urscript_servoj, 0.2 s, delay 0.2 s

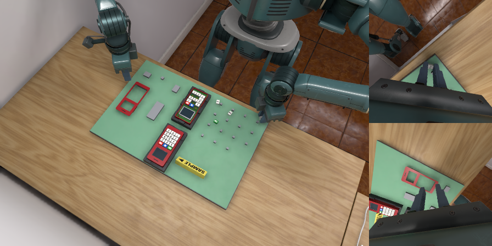R joints 103 61 -110 113 -88 80 -80, 418 -277 114, 0 0 -100, -77 -64 0, 26. L joints 87 49 -112 134 -109 74 35, 295 164 28, 0 -1 -100, 80 60 0, 14. Torso joints 418. Base. Camera 791 139 838, -39 -21 -90, -49 87 1
servoj([1.8002, 1.0678, -1.9213, 1.9706, -1.5294, 1.3890, -1.3879]) # right
rq_move(194) # right
servoj([1.5132, 0.8597, -1.9516, 2.3406, -1.9004, 1.2920, 0.6097]) # left
rq_move(223) # left
set_torso([0.418])
set_base([0.000, 0.000, 0.0000])

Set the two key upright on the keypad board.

servoj([1.7985, 1.0677, -1.9220, 1.9683, -1.5298, 1.3873, -1.3899]) # right
servoj([1.5604, 0.7994, -1.9161, 2.3309, -1.8224, 1.3172, 0.7083]) # left
rq_move(229) # left
set_base([0.000, 0.000, 0.0001])
